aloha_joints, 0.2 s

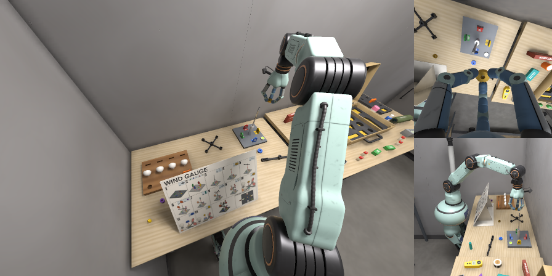R joints 29 41 56 2 78 74, 549 -307 326, 0 -2 -100, -24 -97 2, 21, tips 0 -19 146, 16 9 146, -16 9 147. Torso joints 305. Base. Camera 43 189 771, 60 -17 -78, -27 -96 0
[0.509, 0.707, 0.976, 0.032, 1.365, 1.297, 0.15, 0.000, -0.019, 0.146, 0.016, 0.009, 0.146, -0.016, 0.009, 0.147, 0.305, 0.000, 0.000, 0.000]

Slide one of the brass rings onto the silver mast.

[0.463, 0.739, 0.930, 0.035, 1.387, 1.321, 0.05, 0.000, -0.014, 0.145, 0.010, 0.006, 0.144, -0.010, 0.005, 0.144, 0.305, 0.000, 0.000, 0.000]
